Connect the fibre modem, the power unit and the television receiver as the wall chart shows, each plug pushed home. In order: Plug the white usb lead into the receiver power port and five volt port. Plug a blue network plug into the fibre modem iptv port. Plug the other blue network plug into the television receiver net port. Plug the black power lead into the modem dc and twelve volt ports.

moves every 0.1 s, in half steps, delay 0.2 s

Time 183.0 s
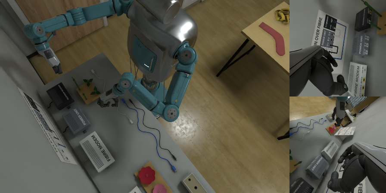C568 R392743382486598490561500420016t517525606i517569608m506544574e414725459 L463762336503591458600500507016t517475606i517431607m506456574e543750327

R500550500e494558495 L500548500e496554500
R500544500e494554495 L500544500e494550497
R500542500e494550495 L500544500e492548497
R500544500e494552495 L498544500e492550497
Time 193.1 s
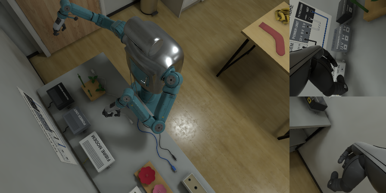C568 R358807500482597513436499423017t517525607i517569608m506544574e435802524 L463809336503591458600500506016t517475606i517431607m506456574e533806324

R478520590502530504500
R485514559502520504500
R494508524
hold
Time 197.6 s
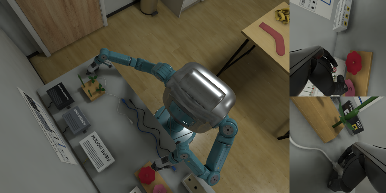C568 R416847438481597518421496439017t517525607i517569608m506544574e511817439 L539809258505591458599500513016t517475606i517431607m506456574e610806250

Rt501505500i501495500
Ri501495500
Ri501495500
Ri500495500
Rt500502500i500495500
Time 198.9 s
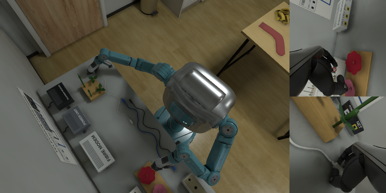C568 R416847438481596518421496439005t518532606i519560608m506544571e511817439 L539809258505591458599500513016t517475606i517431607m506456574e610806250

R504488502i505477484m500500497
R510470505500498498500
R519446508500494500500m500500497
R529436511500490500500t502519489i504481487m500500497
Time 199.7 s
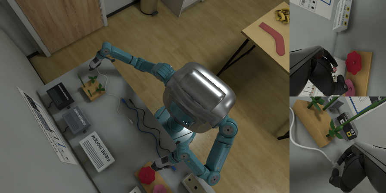C568 R423832440480597517426496433005t518532607i518560609m506544564e510817439 L539809258506591458599500513016t517475606i517431607m506456574e610806250

R548424452500466500500t502521487i505479485
R549426448500466498500t502523485i506477483e492476519
R549432444500464498500e501464534
R547440442498462498500e499464532
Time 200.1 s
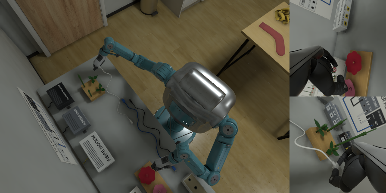C568 R432817432476596513442496419005t519532607i518560609m506545562e510814442 L539809258506591458599500513016t517475606i517431607m506456574e610806250

R545452440498460498500
R541460439498460498500
R539470439498460500500
R537476439498460500500
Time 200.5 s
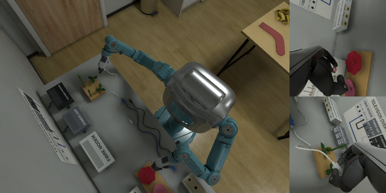C568 R442805420474596506466497406005t519532607i518559609m506545562e510808447 L539809258506591458599500513016t517475606i517431607m506456574e610806250

R536484439500460498500
R534488439500462498500
R531492441498462500500
R529494440498460500500
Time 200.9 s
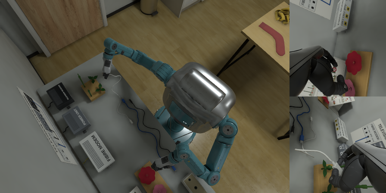C568 R451800405474597498497497400005t519532607i518559608m506545562e505805447 L539809258506591458599500513016t517475606i517431608m506456574e610806250

R528496438498460500500i505478484
R524498436500462498500t500519488i504481487
R520500433500462498500t500515491i504484490m500501499
R518504431498462500500t499512493i502487492
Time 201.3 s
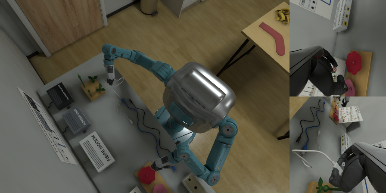C568 R456799394475596491521497402005t519532607i518559609m506545562e502803446 L539809258506591458599500513016t517475606i517431607m506456574e610806250

R514508431498462500500t500514491i504485490
R510510429498460500500t500517490i504482488m500499501
R505512426498460500500t501519488i505480486
R501516424498462500500t501521487i505478485
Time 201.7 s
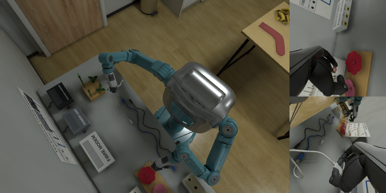C568 R459800379479597485547497412006t518532607i518560609m506546561e496798444 L539809258506591458599500513016t517475606i517431607m506456574e610806250

R498516436498468500500t502523485i505477483e464434493
R498514452498476500500
R497512462498482500500
R495510463498484502500e477460484
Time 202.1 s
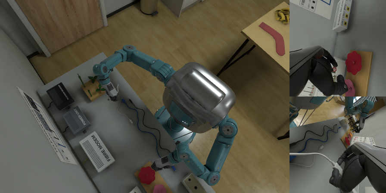C568 R460804365484597480568497427005t518533607i518560609m506545562e488786442 L539809258506591458599500513016t517475606i517431607m506456574e610806250

R493512461498482502500e473502463
R494514451498476500500
R497518442500472500500
R500520430500468500500
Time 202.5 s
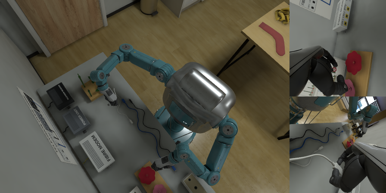C568 R459806357486597478577496436005t517533607i519560609m506545562e483779438 L539809258506591458599500513016t517475606i517431607m506456574e610806250

R507524420500464502500e469540395
R514528413500462502500e475528395
R522532414500464502500e483522400
R531534416500468500500
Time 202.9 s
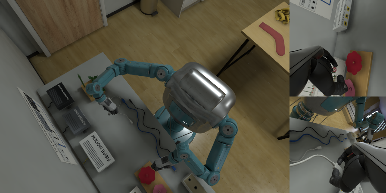C568 R460811342492596475590496457005t517533607i519560609m506545562e476790418 L539809258506591458599500513016t517475606i517431607m506456574e609806250

R539534421500470500500
R547536428500472500500
R552536430498476502500t503522486
R556536435498480502500t502520488i504479485
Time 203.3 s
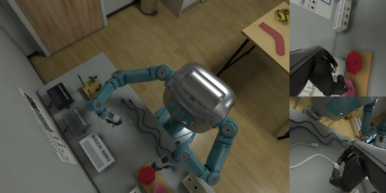C568 R467818325498597474598496479005t517533607i519560609m506545562e473795398 L539809258506591458599500513016t517475606i517431607m506456574e609806250

R556534435500480500500t501516490i503482488m500501499
R556536435500480500500t501512493i503486491
R556536437500480500500t501510494i502487492
R553532442498480500500
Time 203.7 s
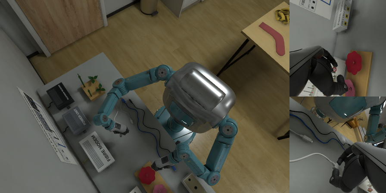C568 R479825311502597474600496495005t517533607i518560609m506546562e476799385 L539809258506591458599500513016t517475606i517431607m506456574e609806250

R547528448498482500500
R531518465500490500500m500499501
R513508485
hold
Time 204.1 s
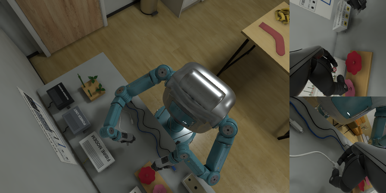C568 R490832299506596474600496509006t518532607i518560609m506546561e481801372 L539809258506591458599500513016t517475606i517431607m506456574e610806250

hold
hold
R513514489500496498500
R526528476503492494500
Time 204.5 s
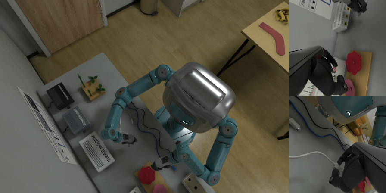C568 R490832298506597475600496509005t518532607i518560609m506545562e481801370 L539809258506591458599500513016t517475606i517431607m506456574e610806250

R535538467505492492500
R535540463505492492500
R529540466504494496500
R519534472502496498500
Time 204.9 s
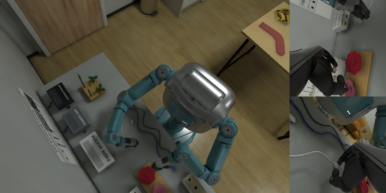C568 R496838293511597477599492513005t518532607i518560609m506545562e484803365 L539809258506591458599500513016t517475606i517431607m506456574e610806250

R510528477
R504524480
R501514488
hold
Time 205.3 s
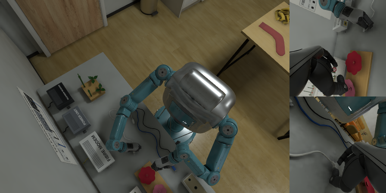C568 R500845288513597479598490516005t518532607i518560609m506545562e489803357 L539809258506591458599500513016t517475606i517431607m506456574e610806250

hold
Rt500509495i502489493
Rt500504498i501495497
Rt500499500i500501500
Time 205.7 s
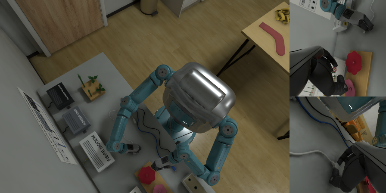C568 R500846287513597479598490516005t518532607i518560609m506545562e490803356 L539809258506591458599500513016t517475606i517431607m506456574e610806250

hold
Rt500498500i500502500
Rt500497500i500502500
Rt500495500i500505500m500500501
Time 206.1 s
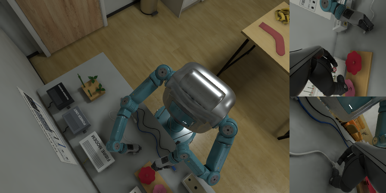C568 R500846287513597479598490516007t518531607i518561609m506545562e490803356 L539809258506591458599500513016t517475606i517431607m506456574e610806250

Rt499494499i499507499m500499505
Rt499497499m500499506
Rt500499500m500500506
Rm500500506
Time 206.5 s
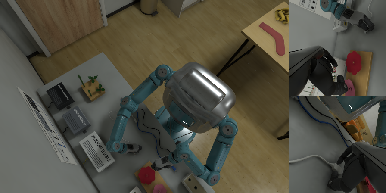C568 R500846287513597479598490516016t517525606i517567608m506544565e490803356 L539809258506591458599500513016t517475606i517431607m506456574e610806250

R500486500m500500505 L485502511
R500464502m500500504 L468506525
R497442516m500500502 L453510536500500502500
R495428532e471486532 L444512539
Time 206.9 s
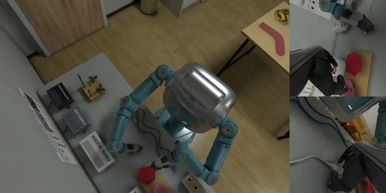C568 R500844287513597479598490516017t517525607i517569608m506544573e490803356 L537809259505591458599500513016t517475606i517431607m506456574e609806250

R493426552e457480554 L442512543
R494434570498498500500e454482568 L442512545
R492454586496498500500e458490587 L442512545500500502500e452486520
R492474596496496502500e461492599 L442510545e455470508
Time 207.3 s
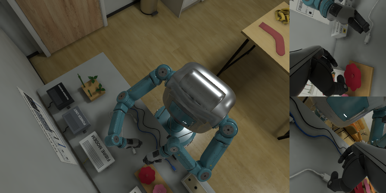C568 R499830295512597478598491516017t517525607i517569608m506544574e484800362 L526812267505591458599500513016t517475606i517431608m506456574e598807255

R491486602496496502500e469494606 L442510543500502504500e456460502
R491492604496496502500 L442512543e457458506
R491492604494496501500 L442512543e456468518
R491492602494496501500 L444512543500500502500e455482532
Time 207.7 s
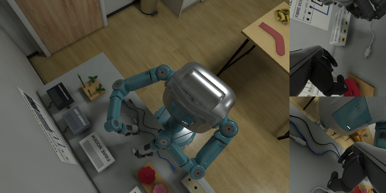C568 R497824317511596474598494518017t517525607i517569608m506544574e475798388 L512815277504590458599502513016t517475606i517431608m506456574e585799258

R492494594496496502500 L448510540
R493494582496496500500 L455508534
R495496552498498500500 L470506521
R498498522
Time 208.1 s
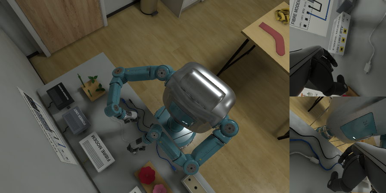C568 R495823334510595471598496521017t517525607i517569608m506544574e475796404 L502816285503590457599502513016t517475606i517431608m506456574e578796264

hold
hold
hold
R504518500500490500500t500504500i500496500 L500522500500494502500
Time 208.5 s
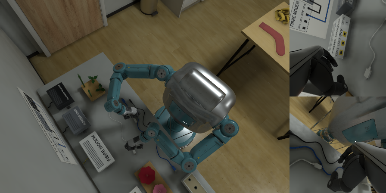C568 R495822339510595470598496521017t517525607i517569608m506544574e475794411 L499817286503590457599503513016t517475606i517431608m506456574e576796267

R508538503500480500500t500506498i501494498m500500499 L500546498500486502500
R514554503500474500500t500502500i500498500m500500501 L500568498500478500500e501524516
R516558505500470500500t500503498i501496498m500499500 L500578500500476500500e497512512
R516560505500468500500t501511496i502489495m500500497 L500582500500476500500e493500507
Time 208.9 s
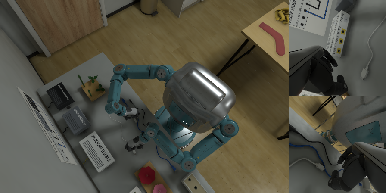C568 R496827339513595471595496530010t517529606i518565607m506544574e476795410 L500823286505590458598504519016t517475606i517431608m506456574e576799268

R514562503500472500500t500499500i500499500m500501500 L500578498500476500500e491494507
R512556503500480500500t500496502i499504503m500500501 L500562500500484500500e491494507
R506546503500488502500m500500502 L500548500500492500500e497502506
R504536502 L500536500e502508504
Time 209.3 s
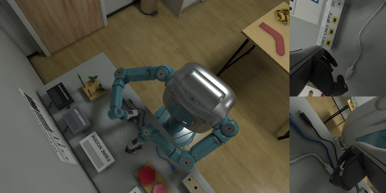C568 R499840340519595474587496549004t518533605i518560606m506544573e477801406 L500840286513590459593503536016t517475606i517431608m506456574e575800270

R500528500i500501500 L500530500
R498518500 L500518500
R500506500
hold
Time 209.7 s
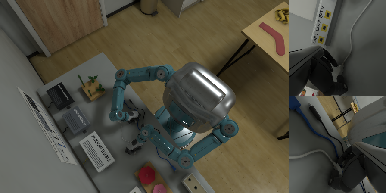C568 R500847340519595475585497552010t517529606i518565608m506544574e479804405 L500847286513590459593503538016t517475606i517431608m506456574e575801271

hold
L500502500500498500500
L500504502
Lt501500501
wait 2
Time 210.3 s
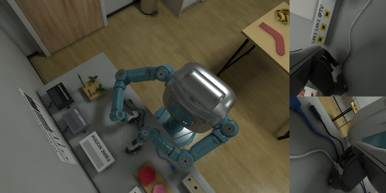C568 R500847340519595475585497552011t517529606i518565608m506544574e479804405 L500847286514590459592504539016t516475606i517431607m506456574e575801272

Rt500505500i500495500 Lt502496500i501505500
hold
Lt501496500i500505500
Ri500495500 L498504500i500505500
Rt500501500 Lt501498500
Rt500502500i500495500 Lt501498500i501505500
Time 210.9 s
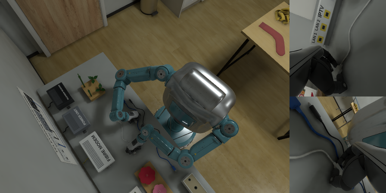C568 R500847341519595475585497552005t517533606i518562608m506544574e479804405 L500847286514590459592503539010t517472606i518436607m506456574e575801272

Rt501506496i502492496m500500499 Lt501497500i501505500
Rt502516491i503484490m500500497 Lt501499500i500500501
Rt503522485i505478484 Lt501492497i501507496m500500498
Rt503522486i504478485m500500497 Lt502483492i503515491m500500497
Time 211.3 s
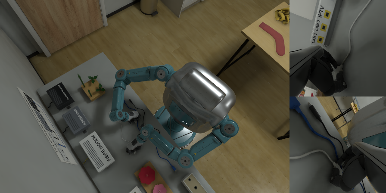C568 R500847341519595475585497552002t517535606i518560608m506544574e479804405 L500847286513590459592504539006t517469606i518440608m506456574e575801272

Rm500500497 Lt503478487i505521486m500500497
Rt503522485m500500497 Lm500500497
R500492498500502500500m500500497 L500492500t503476486i505523485m500500497
R500470498500504500500 L500474500500502500500i505523484m500500497e497482490
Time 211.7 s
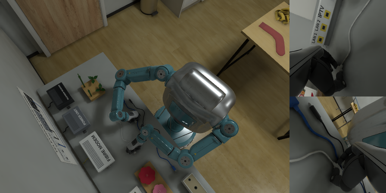C568 R500847341519595475585497552002t518535606i518560608m506544570e479804405 L500847286513590459592504539004t517468606i518440608m506456572e575801272

R498440496500510500500t503521486i505478485m500500497 L500446498500508500500t503478486i505522485m500500497e494458475
R498418496500516500500t502518489i504481488m500500497 L502426498500514500500t502482489i504518488m500500497e495446467
R498408496500520500500t501514491i503485491m500500497 L502414498500516500500t502486492i503515491m500500497e499448468
R498406496500522500500t501513492i503486492m500500497 L500412498500518500500t501489494i503512493m500500497
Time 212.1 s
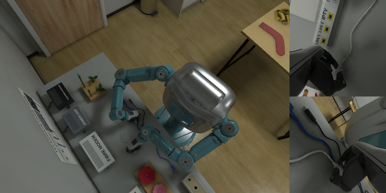C568 R500841340518595475587497549002t518535607i518560608m506544566e478802406 L500842286512590459593504536004t518468607i518440608m506456568e574797269

R499406494500522498500t502515491i503484490m500501498 L500412498500518500500m500500497
R499406494500520498500t502518489i503482488 L502412498500518498500m500499498
R497406494500520498500t502520487i504480486 L502412498500518498500
R496406496500522500500i504480487 L500412498500518500500
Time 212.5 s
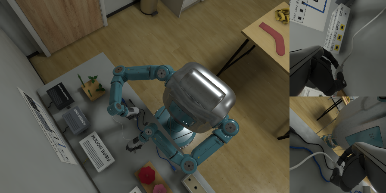C568 R499821339514595472593497535002t518535606i518559608m506544563e475795407 L500824286507590458597504524004t518468607i521441609m506456564e574788263

R498408496500522500500 L500412498500518500500e502450482
R499408494500522500500t503522485i504478484e485458491 L500412498500518500500e501448484
R497406490500522498500t503520487i504480486e485456485 L500412496500518500500e503450488
R495406488500524498500t502516490i503483489 L502412496500520500500
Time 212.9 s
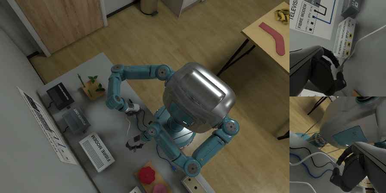C568 R498802338509595470598497521002t518535606i519559608m506545562e472788405 L500805286502590457599504511004t518468607i522441608m506455563e574778260

R490416475500528500500t502512493i503486492m500501499 L503418492500524500500
R482428456500534500500t501512493i502487492 L502428482500528500500
R473446439500536500500t501511494i503488493 L500440474500532500500
R468464427500538500500t501512493i503487493m500500501 L501454470500536500500t501488493i499513492
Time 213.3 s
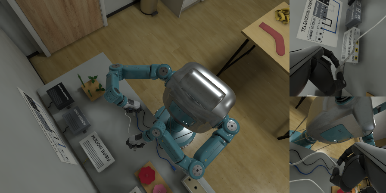C568 R497783335504595469600497503003t518535607i518559608m506545562e469779401 L500787285495590457600504496004t518467607i522441608m506455563e576769257

R467476421498538500500t501515491i503485491 L499466468500536500500t502485492i500515491
R465480419498540500500t501517490i501483489 L499474466500536500500t502483490i501517489
R463484418498540500500t502519488i501481487 L499478466500536500500
R463484416500540502500t503521486i503479485e504474458 L501480464500536500500i504517489
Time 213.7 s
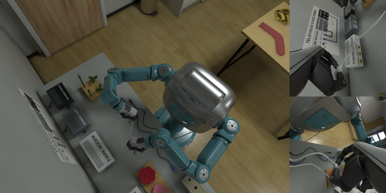C568 R491774321496595470597496476002t518535606i521559608m506546562e468773391 L499777279485590460596503472005t518468607i518440609m506455563e581765252

R463484416500540502500t504523484i504477483 L501482464500536500500t502481488i503519487
R463484416498540502500 L499484464500536500500t503479486i504521485
R465486421498538502500 L499484468500534500500t503476484i506522483
R466486427498534502500 L498484472500530500500
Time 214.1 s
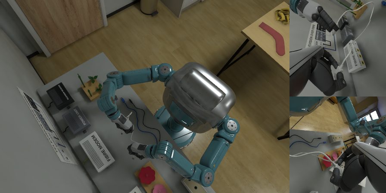C568 R483770304488595473586496450003t517535607i518559609m506546562e469768381 L499773272475590465585503448005t518468607i518440608m506455563e585766249

R477490446498526502500 L500488480500522500500
R488496473 L501496490
Lt502478486i505521485
R498502500t503520487i504480486 Lt501482489i504518488m500499499
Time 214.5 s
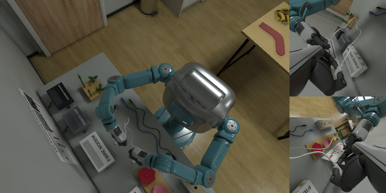C568 R476767289482595476572496431003t518535607i518559609m506546562e471763371 L499770266469591471572503431005t519468607i518440608m506455563e586765248

Rt502516490i503484489m500500498 Lt500486491i503515491m500499498
Rt502512493i502487492 Lt500489493i502512493
Rt502511494i502488493m500500499
Rm500500501 Lm500500501
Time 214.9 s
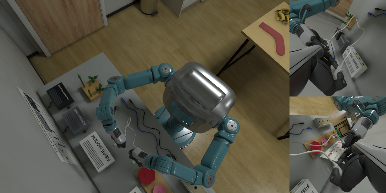C568 R476767288481595475571496430003t518535607i519559609m506546562e471763371 L499770266468591472572503430005t519468607i519441609m506454562e586765248

hold
hold
hold
hold
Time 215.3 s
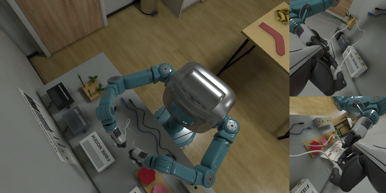C568 R476767288481595475571496430003t519534607i519559609m506546562e471763371 L499770266469591472572503430005t518468607i518440609m506454562e586765248

hold
hold
hold
hold
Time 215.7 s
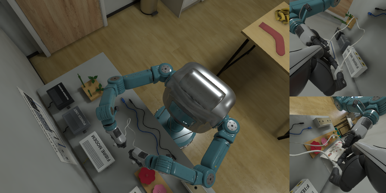C568 R476767288481595475571496430003t519535607i519559609m506546562e471763371 L499770266469591472572503431005t518468607i518440609m506454562e586765248

hold
B500497499
B500490498
B500480496
B501470494
